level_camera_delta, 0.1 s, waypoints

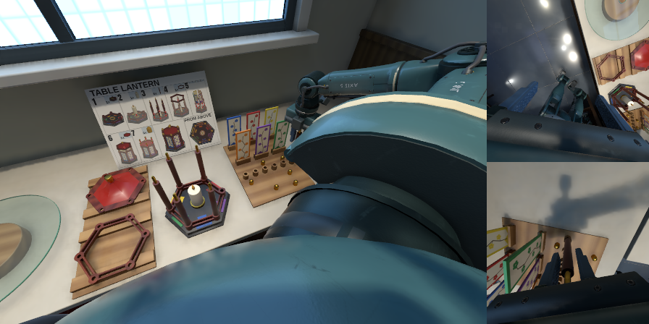R 195 464 526, 1 100 0, 73 0 -68, 30. L -398 169 -81, 1 100 0, 21 0 98, 110. Base. Head -49 48. Camera 1369, 0 74 67, 100 0 0

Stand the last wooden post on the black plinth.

R501499500500499501470 L500500501500501500500 B500500500 E505499
